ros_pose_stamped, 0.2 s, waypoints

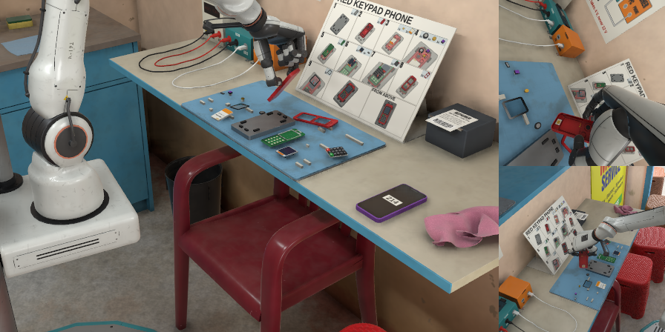R 673 124 102, 18 -30 -94, 85 53 -1, 25, tips 24 35 155, 24 99 156, 9 64 89, -15 60 80, -31 59 72. Base. Camera -131 -1332 791, 37 79 -49, 90 -44 -2
pose: {position: {x: 0.6733, y: 0.1237, z: 0.1019}, orientation: {x: 0.476, y: 0.861, z: -0.089, w: 0.155}}
gripper: {position: 0.0250}
thumb: {thumb_x: 0.0236, thumb_y: 0.0353, thumb_z: 0.1551}
index: {index_x: 0.0236, index_y: 0.0995, index_z: 0.1564}
middle: {middle_x: 0.0092, middle_y: 0.0638, middle_z: 0.0895}
ring: {ring_x: -0.0145, ring_y: 0.0604, ring_z: 0.0797}
little: {little_x: -0.0312, little_y: 0.0594, little_z: 0.0725}
base: {forward: 0.0000, left: 0.0000, turn_left: 0.000}

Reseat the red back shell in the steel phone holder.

pose: {position: {x: 0.6777, y: 0.1278, z: 0.1012}, orientation: {x: 0.509, y: 0.833, z: -0.117, w: 0.183}}
gripper: {position: 0.0089}
thumb: {thumb_x: 0.0238, thumb_y: 0.0408, thumb_z: 0.1536}
index: {index_x: 0.0237, index_y: 0.0949, index_z: 0.1552}
middle: {middle_x: 0.0092, middle_y: 0.0639, middle_z: 0.0895}
ring: {ring_x: -0.0149, ring_y: 0.0609, ring_z: 0.0794}
little: {little_x: -0.0304, little_y: 0.0587, little_z: 0.0725}
base: {forward: -0.0001, left: -0.0002, turn_left: 0.000}
